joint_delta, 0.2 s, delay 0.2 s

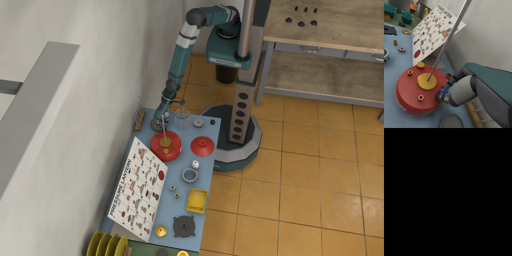R joints -68 54 99 -12 19, 264 579 136, -17 12 -98, 60 80 0, 3, tips 15 34 124, 16 60 125, 6 44 70. Torso joints 785. Base. Camera -226 1664 1763, 17 -56 -81, -96 -29 0

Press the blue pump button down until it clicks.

R500477508515500497t501510497i502491497m500500496 B500500500
